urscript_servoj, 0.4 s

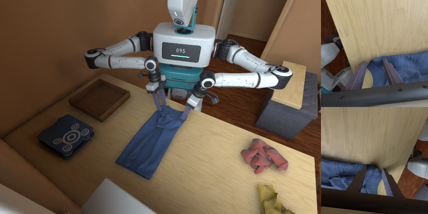R joints 88 40 -89 138 -100 79 25, 313 -64 16, 13 23 -96, -96 29 -6, 48. L joints 92 44 -93 125 -85 73 -27, 348 79 17, -2 -27 -96, 96 -29 6, 51. Torso joints 202. Base. Camera 976 87 690, -69 -16 -71, -23 97 0
servoj([1.5405, 0.6957, -1.5460, 2.4019, -1.7460, 1.3745, 0.4364]) # right
rq_move(159) # right
servoj([1.6143, 0.7634, -1.6211, 2.1772, -1.4888, 1.2730, -0.4702]) # left
rq_move(153) # left
set_torso([0.202])
set_base([0.000, 0.000, 0.0000])

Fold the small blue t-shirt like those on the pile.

servoj([1.5347, 0.6995, -1.5517, 2.3870, -1.7444, 1.3717, 0.4177]) # right
rq_move(189) # right
servoj([1.6075, 0.7531, -1.6224, 2.1505, -1.4793, 1.2748, -0.4874]) # left
rq_move(189) # left
set_torso([0.201])
set_base([0.000, 0.000, -0.0001])
